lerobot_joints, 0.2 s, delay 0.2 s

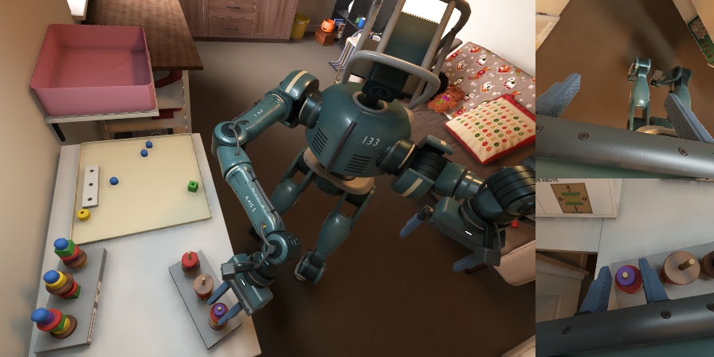R joints 91 3 -93 68 52 -84 -94, 632 -5 147, 61 -21 -76, -32 -95 1, 36. L joints 147 69 -108 121 -54 109 -125, 300 292 320, 0 0 -100, 0 -100 0, 110. Torso joints 298. Base. Camera 753 79 778, -60 -26 -76, -57 80 17
{"right_j1.pos": 90.9, "right_j2.pos": 2.8, "right_j3.pos": -92.8, "right_j4.pos": 67.8, "right_j5.pos": 51.8, "right_j6.pos": -84.4, "right_j7.pos": -93.8, "right_grip.pos": 33, "left_j1.pos": 146.7, "left_j2.pos": 69.0, "left_j3.pos": -108.3, "left_j4.pos": 120.9, "left_j5.pos": -54.4, "left_j6.pos": 109.5, "left_j7.pos": -125.0, "left_grip.pos": 100, "t1.pos": 297.8, "forward.pos": 0.0, "left.pos": 0.0, "turn_left.pos": 0.0}

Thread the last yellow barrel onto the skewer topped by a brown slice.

{"right_j1.pos": 91.9, "right_j2.pos": 3.1, "right_j3.pos": -92.1, "right_j4.pos": 69.7, "right_j5.pos": 52.4, "right_j6.pos": -86.1, "right_j7.pos": -93.3, "right_grip.pos": 40, "left_j1.pos": 146.7, "left_j2.pos": 69.1, "left_j3.pos": -108.3, "left_j4.pos": 121.0, "left_j5.pos": -54.4, "left_j6.pos": 109.5, "left_j7.pos": -125.0, "left_grip.pos": 100, "t1.pos": 297.9, "forward.pos": -0.1, "left.pos": 0.1, "turn_left.pos": 0.0}
